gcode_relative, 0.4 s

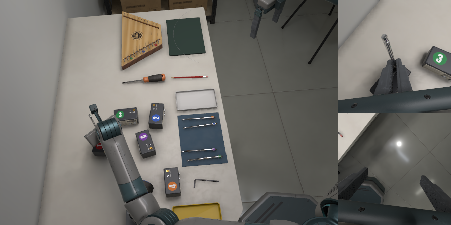R 721 -334 212, 0 0 -100, 0 -100 0, 128. L 855 454 73, 58 3 -81, 5 -100 0, 9. Camera 227 550 1126, 41 -30 -86, -64 -77 -4

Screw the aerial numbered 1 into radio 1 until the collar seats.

T1 G91 G1 X0.4 Y0.7 Z-0.1
T2 G91 G1 X-0.1 Y0.7 Z0.0 A0.3 B0.0 C0.1 S24.2
